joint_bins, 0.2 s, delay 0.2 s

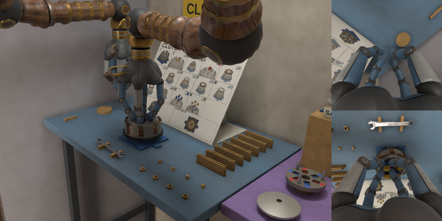R joints -27 51 -63 62 44 -90 34, 500 365 921, 1 1 -100, 71 70 2, 24, tips 0 -22 179, 22 0 179, 0 22 179, -22 0 179. L joints 78 55 -82 79 53 -90 -5, 614 643 933, 0 0 -100, -100 6 0, 26, tips 0 23 179, 23 0 179, 0 -23 179, -23 0 179. Torso joints 515. Base. Camera -71 -396 1307, 62 70 -36, 75 -66 1

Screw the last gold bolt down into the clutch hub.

126 131 130 128 130 121 129 33 128 128 128 128 128 128 128 128 128 128 128 128 128 128 128 128 128 128 128 35 128 128 128 128 128 128 128 128 128 128 128 128 128 128 128 128
